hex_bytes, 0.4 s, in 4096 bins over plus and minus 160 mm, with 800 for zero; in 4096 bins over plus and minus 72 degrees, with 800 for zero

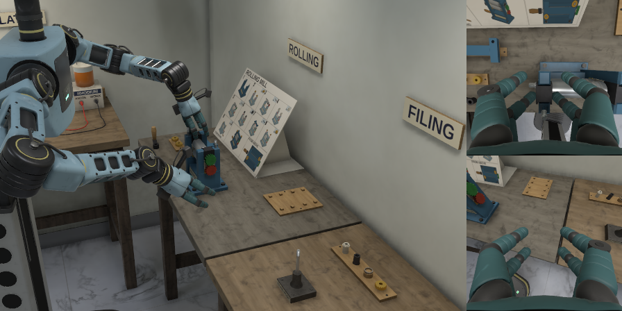R -89 704 1229, 61 64 47, 61 0 -79, 47, tips 19 -31 131, 19 32 131, -19 31 131, -19 -31 131. L -121 719 1678, 30 95 12, 36 1 -93, 50, tips 19 33 131, 19 -34 131, -19 -21 131, -19 20 131. Base. Camera 1681, 0 44 90, 100 0 0

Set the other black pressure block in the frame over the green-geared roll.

80080080080080080094C80080080080080080080080080080080080090B6D265881F7DE6DA97B8008008008008008008007CD806800836806800800800
